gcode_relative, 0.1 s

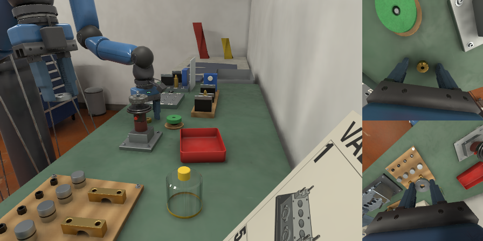R 351 -334 221, 15 -6 -99, 40 92 0, 36. L 385 48 14, 0 0 -100, -66 -75 0, 71. Camera 672 -726 340, -19 91 -38, 98 19 -2

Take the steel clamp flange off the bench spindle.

T1 G91 G1 X0.0 Y0.0 Z0.0 A0.0 B0.0 C0.0 S26.0
T2 G91 G1 X0.0 Y0.0 Z0.0 A0.0 B0.0 C0.0 S74.4
